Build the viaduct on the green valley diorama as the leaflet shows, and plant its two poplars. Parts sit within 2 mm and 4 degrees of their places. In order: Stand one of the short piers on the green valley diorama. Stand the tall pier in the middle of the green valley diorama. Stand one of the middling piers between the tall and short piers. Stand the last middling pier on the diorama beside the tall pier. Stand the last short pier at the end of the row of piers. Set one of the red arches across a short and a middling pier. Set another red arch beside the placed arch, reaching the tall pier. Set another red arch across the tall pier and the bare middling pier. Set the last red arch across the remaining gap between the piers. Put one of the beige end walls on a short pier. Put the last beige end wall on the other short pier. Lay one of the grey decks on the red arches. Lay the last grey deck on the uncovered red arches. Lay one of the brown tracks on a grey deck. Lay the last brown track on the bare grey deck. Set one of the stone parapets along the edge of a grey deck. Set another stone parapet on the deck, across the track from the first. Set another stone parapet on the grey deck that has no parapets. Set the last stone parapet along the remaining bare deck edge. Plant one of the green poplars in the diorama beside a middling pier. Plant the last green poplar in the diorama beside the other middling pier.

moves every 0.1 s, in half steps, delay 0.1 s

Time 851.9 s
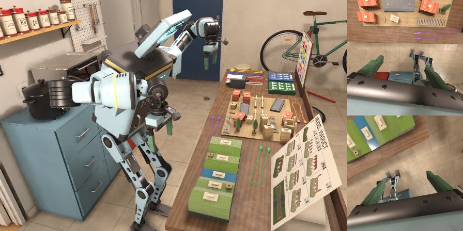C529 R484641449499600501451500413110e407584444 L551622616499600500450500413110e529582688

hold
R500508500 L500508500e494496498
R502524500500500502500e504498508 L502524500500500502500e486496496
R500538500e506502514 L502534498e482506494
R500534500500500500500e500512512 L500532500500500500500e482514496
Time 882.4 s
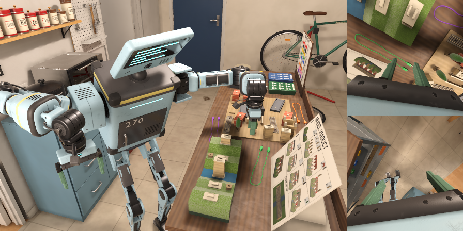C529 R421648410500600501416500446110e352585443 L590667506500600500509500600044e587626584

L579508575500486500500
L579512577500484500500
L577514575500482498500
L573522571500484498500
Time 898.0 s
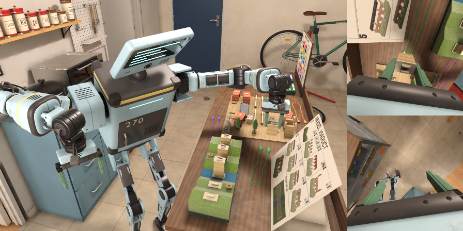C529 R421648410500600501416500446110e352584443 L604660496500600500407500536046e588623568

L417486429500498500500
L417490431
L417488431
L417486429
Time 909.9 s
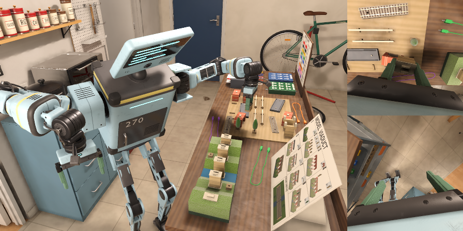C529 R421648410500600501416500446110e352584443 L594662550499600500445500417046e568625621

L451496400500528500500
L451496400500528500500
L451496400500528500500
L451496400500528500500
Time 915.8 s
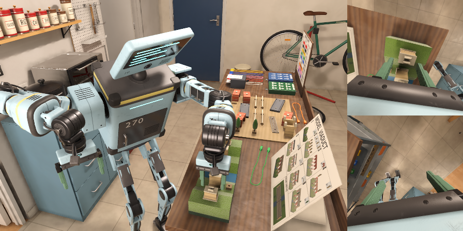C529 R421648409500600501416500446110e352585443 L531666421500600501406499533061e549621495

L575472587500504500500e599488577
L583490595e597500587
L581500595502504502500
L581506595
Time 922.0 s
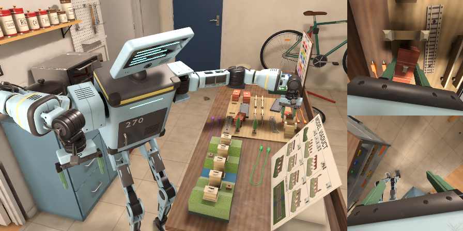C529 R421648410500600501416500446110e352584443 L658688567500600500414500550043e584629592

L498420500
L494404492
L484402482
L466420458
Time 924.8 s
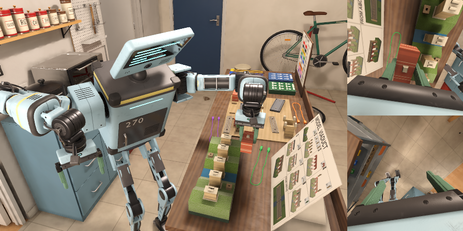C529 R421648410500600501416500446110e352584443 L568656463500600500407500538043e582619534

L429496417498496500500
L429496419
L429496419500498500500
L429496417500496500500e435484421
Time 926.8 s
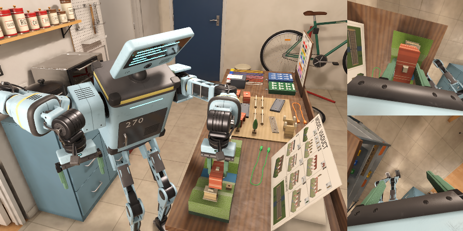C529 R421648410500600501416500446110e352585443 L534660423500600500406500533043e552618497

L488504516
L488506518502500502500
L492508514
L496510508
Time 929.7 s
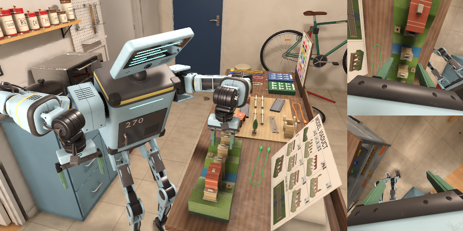C529 R421648410500600501416501446110e352585443 L545654462499600501407499538060e580616532

L543518604502504500500
L543518604502504500500
L541518604500504500500e523514612
L541518602500504500500e515510616
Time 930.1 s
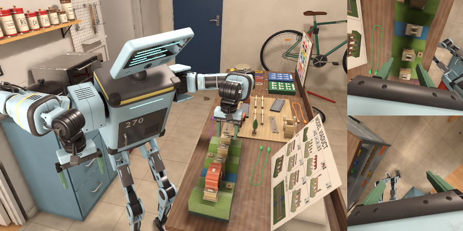C529 R421648410500600501416501446110e352585443 L554658484500600501408499540060e588620555

L543516602502504500500
L543516602502504500500
L541516602
L541516602500504500500
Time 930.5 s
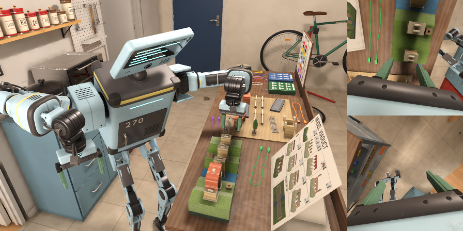C529 R421648410500600501416501446110e352585443 L564662506500600501410499543060e587623580

L541516602
L541516602502504500500
L541516602502504500500
L541516602
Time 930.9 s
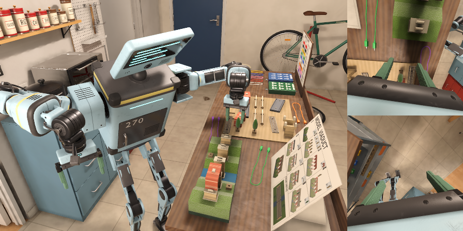C529 R421648410500600501416501446110e352585443 L573665528500600501411500546060e578625606

L541516602500504500500
L541516602
L541518602500504500500e427504579
L541520600500506500500e429508567
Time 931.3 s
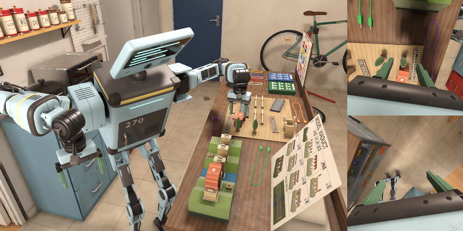C529 R421648410500600501416501446110e352585443 L582669550500600500412500548060e563626626

L539528594e432504557
L535538584502502498500e440502547
L525542562e460502526
L514540532
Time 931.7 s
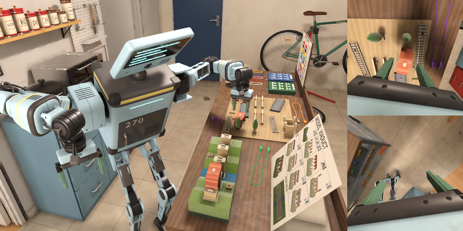C529 R421648410500600501416500446110e352585443 L589675569500600500413500550060e551627636

L506530510
L502514502
L500506500
hold
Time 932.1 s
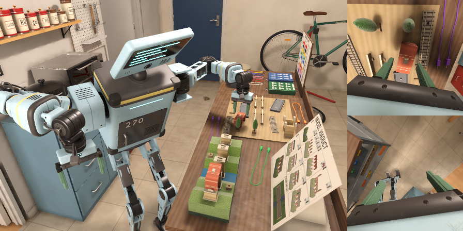C529 R421648410500600501416500446110e352585443 L591681571500600500413500550060e550626637

hold
hold
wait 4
L498510500
L498520498
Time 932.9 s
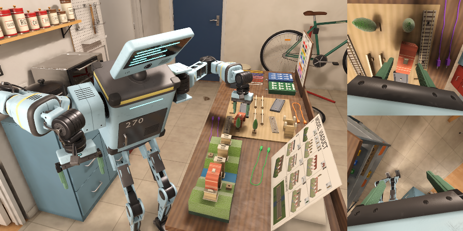C529 R421648410500600501416500446110e352585443 L591681571500600501413500550060e550626637

L498530498498500502500
L498536498
L498530500
L498518500e500508500
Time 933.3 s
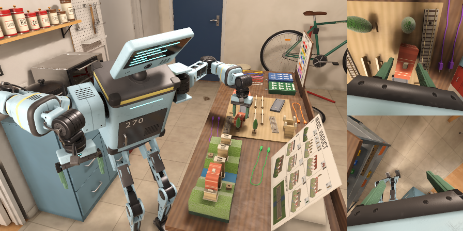C529 R421648410500600501416500446110e352585443 L590688571499600500413499550060e550626636

L500508500
hold
hold
L500500500500502500460
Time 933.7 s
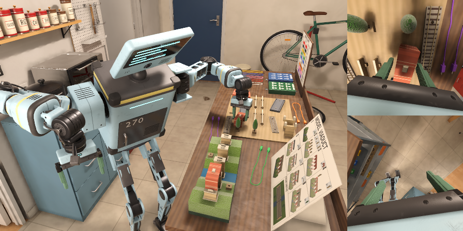C529 R421648410500600501416500446110e352584443 L590689571499600500413500550060e550627636

L500500500500502500460
L500500500500500500460
L500500500500500500460
L500500500500500500490
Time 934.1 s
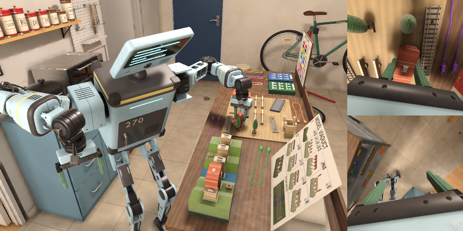C529 R421648410500600501416500446110e352584443 L590689571499600500414500551043e550627636

L500500500500500500490
L500500500500500500490
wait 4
L500488500
L500470500
L500444500
L498422498e502500498
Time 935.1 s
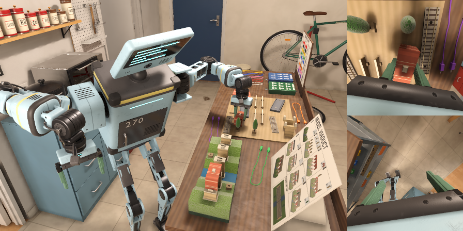C529 R421648410500600501416500446110e352584443 L590685571499600500414500551043e550626637

L500406492e512502492
L502400482e524486484
L506412456500498500500e546476468
L507434426500496502500
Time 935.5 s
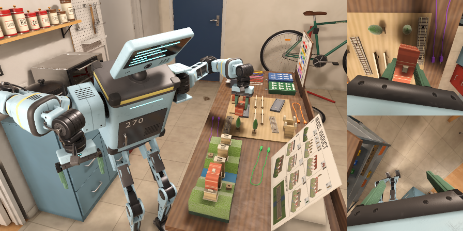C529 R421648410500600501416500446110e352585443 L590665568500600500414500551043e555624633

L509458406500496502500
L507476396500496500500
L495484394500496498500
L483486394500496498500
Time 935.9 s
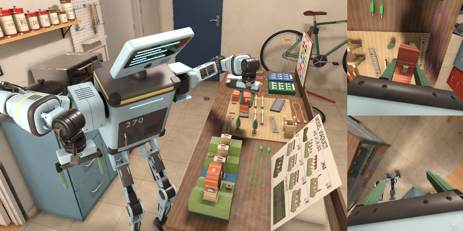C529 R421648410500600501416500446110e352584443 L592657548499600500412499548043e572623616

L475486396498496500500
L467488398498496500500
L461488400500496500500
L457488402500496500500e539496402
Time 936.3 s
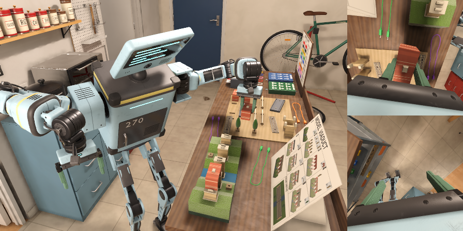C529 R421648410500600501416500446110e352584443 L585654526499600500411500545043e583625596

L453486402500494500500
L451486404498494500500
L449488406498496500500
L447488406500496500500e509482402
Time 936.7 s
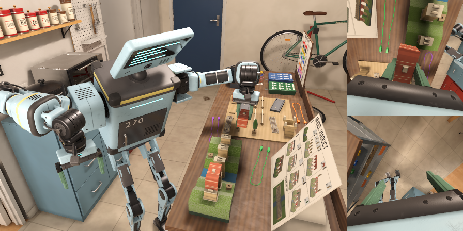C529 R421648410500600501416500446110e352585443 L575652505499600500409499541043e588624573

L445488406500496500500e499464402
L445486408500496500500e493462408
L445486408498496500500e485460406
L447492410500496500500e481468408
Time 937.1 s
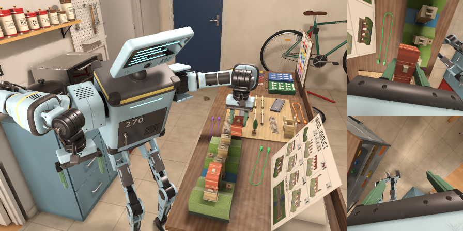C529 R421648410500600501416500446110e352585443 L563649485499600500408499539043e587616552

L447486406498496498500e473472404
L445490408498496498500e467482404
L445500408498494500500e461490406
L447512412500494500500e459498414
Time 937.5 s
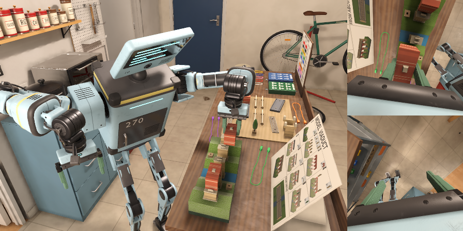C529 R421648410500600501416500446110e352584443 L551647465500600500406500535043e579611531

L457536430e465508432
L472554450
L488552474
L496538492
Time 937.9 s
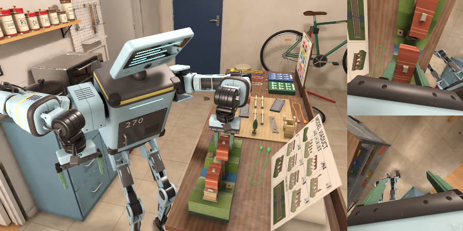C529 R421648409500600501416500446110e352585443 L543655451500600501406500533043e574615520

L500522500
L500510502
hold
L500500500
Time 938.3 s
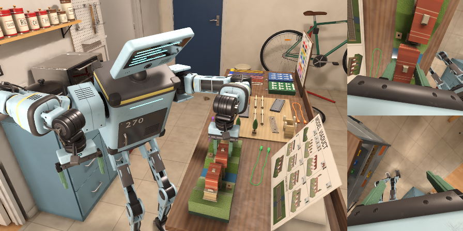C529 R421648410500600501416500446110e352585443 L543660451500600500406500533043e574616521

hold
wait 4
L494500498
L488502496
L480506492500502502500
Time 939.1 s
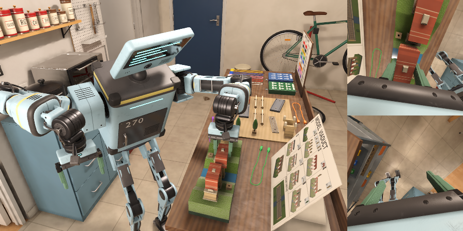C529 R421648410500600501416500446110e352585443 L542660451500600500406500533043e574617520

L478506492
L484508494
L492508496
L498510498
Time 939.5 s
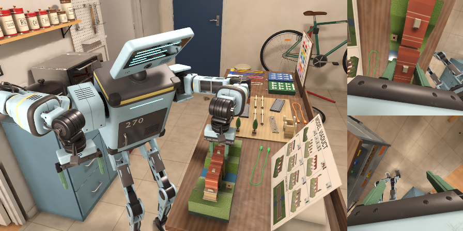C529 R421648410500600501416500446110e352585443 L539662449499600500406499534043e573618518

L500510500
L500510500
L498510500
L500510500
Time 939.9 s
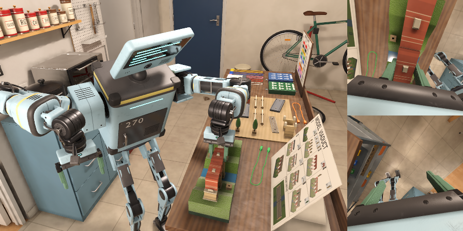C529 R421648410500600501416500446110e352585443 L538664449499600500406499534043e573619518

L500508500
L500504500
hold
hold
L500500500
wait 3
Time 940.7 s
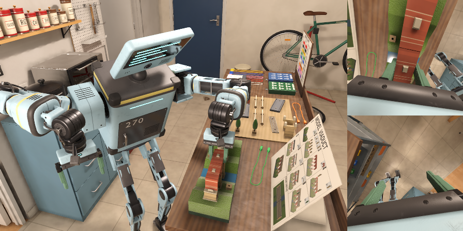C529 R421648410500600501416500446110e352585443 L538665449499600500406499534043e573619518

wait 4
L500500500500500500514
hold
hold
hold
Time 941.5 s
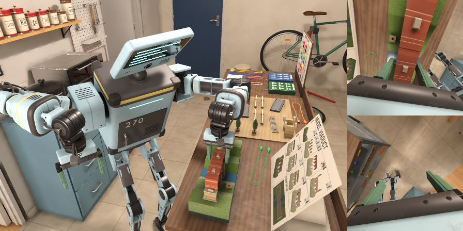C529 R421648410500600501416500446110e352585443 L538665449499600500406499534057e573619518

L500498500
L500492500
L500480500
L500464500
L500454500
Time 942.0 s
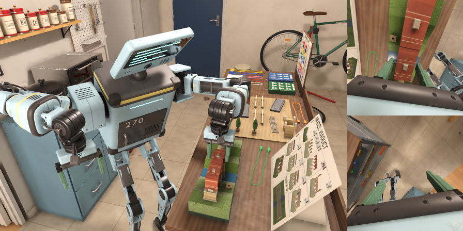C529 R421648410500600501416500446110e352585443 L538661449499600500406499534057e573617518

L500460502
L500472500
L500488500
hold
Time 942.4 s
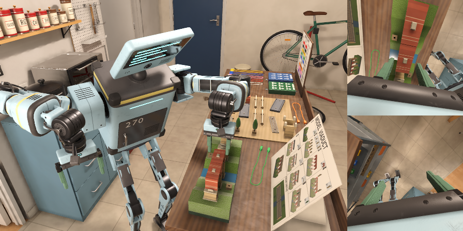C529 R421648410500600501416500446110e352585443 L538654449499600500406499534057e572615517

hold
B500501501
B497505505
B492512511
B486519519
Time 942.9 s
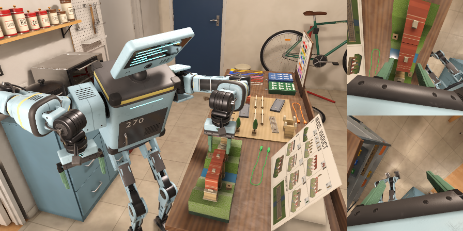C529 R424649411500600502417501445110e355585444 L541655452499600501406499533057e573615522

B482525525
B479530529
B478532531
B478530531
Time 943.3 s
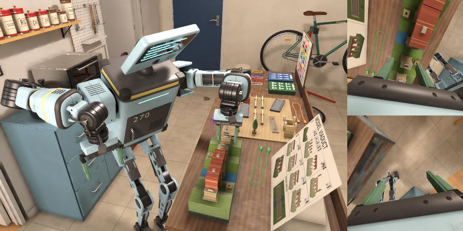C529 R441648424500600501421500438110e369585451 L554655475499600500403499525057e580615546

B480527528
B484523522
B489516515
B494508508
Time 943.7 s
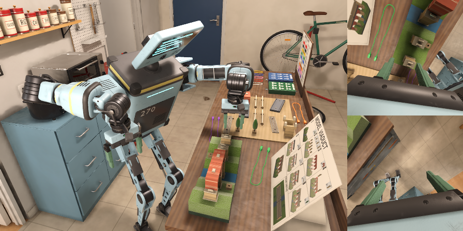C529 R454648437499600501426500433110e380585458 L563654495499600500402499518057e584615567

hold
hold
hold
hold
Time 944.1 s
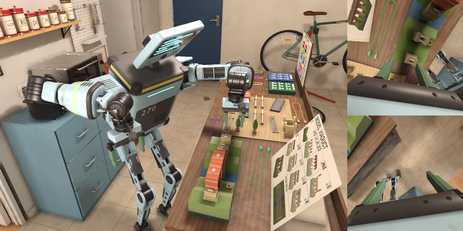C529 R454648436499600501426500433110e381585458 L563655495499600500402499518057e584615568

hold
hold
hold
L502502512500500500503
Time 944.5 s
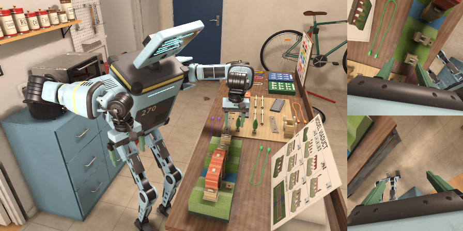C529 R454648437500600501426500433110e381585458 L563655496499600500402499518057e584615568

L506504528
L514508552500502500500
L519512574
L523516592500502500500
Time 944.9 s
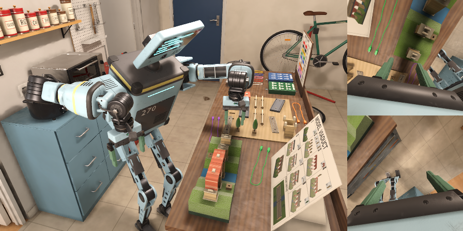C529 R454648437500600501426500433110e381585458 L566656506499600500402499519060e589617578

L525516600500504500500
L527516604e521512608
L527516606502504502500e513510610
L525516606e505514610
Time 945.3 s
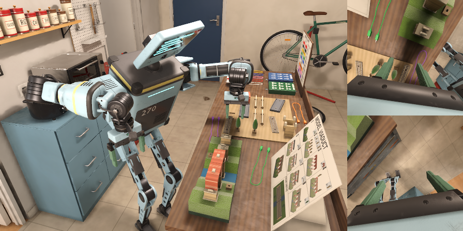C529 R454648437500600501426501433110e381585458 L571660528499600500402499521060e593620601

L525516604502502500500e497512610
L527518604502504500500
L527516604
L525516604500502500500
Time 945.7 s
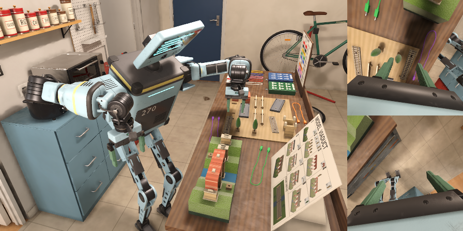C529 R454648437500600501426501433110e381585458 L577663551499600500403499523060e591623625

L525518604500502500500
L527516604502504500500
L527516604502504500500
L527518604
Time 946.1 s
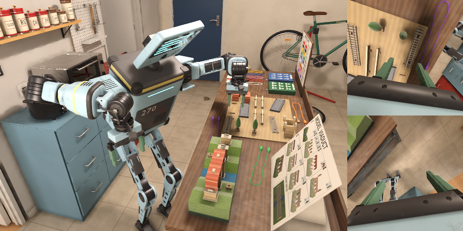C529 R454648437500600501426501433110e381585458 L583667573499600500403499526060e581625649

L525516604500502500500
L525516604500504500500
L525516604e423506575
L527516604502502500500e423510567
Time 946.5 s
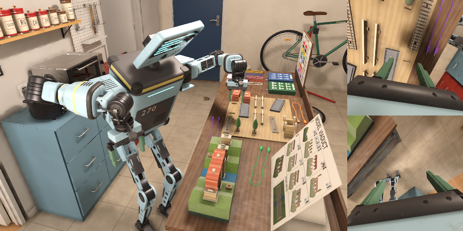C529 R454648437500600501426501433110e381585458 L588671596499600499404499528060e565626668

L527516604502504498500
L525518604
L525518604502502500500
L527516604500504500500e434504533
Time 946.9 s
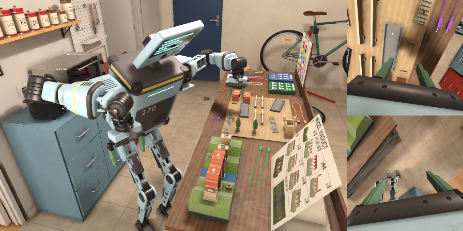C529 R454648437500600501426500433110e381585458 L594674618500600500405500530060e548626679

L527516604e440506527
L525516604502502500500e446504522
L525516602502504500500e456502516
L523516596e464502512
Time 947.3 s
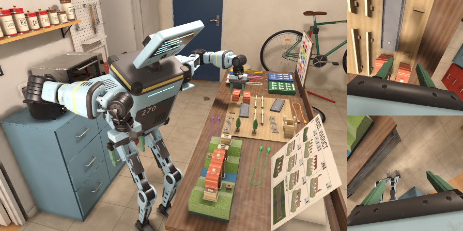C529 R454648437500600501426500433110e381585458 L600678640499600500405499532060e537627684

L521514586e474502508
L517510564500502500500
L510506540
L506502522
